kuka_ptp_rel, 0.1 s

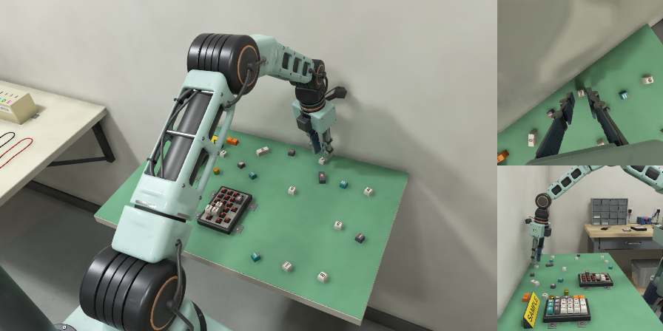R joints -10 57 -7 71 1 41 20, 701 48 51, 20 -6 -98, -25 -97 0, 29. Torso joints 429. Base. Camera -105 -338 847, 57 46 -69, 55 -83 -10

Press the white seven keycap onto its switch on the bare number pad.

PTP_REL {A1 -0.02, A2 0.02, A3 -0.01, A4 -0.06, A5 -0.04, A6 -0.02, A7 -0.04}
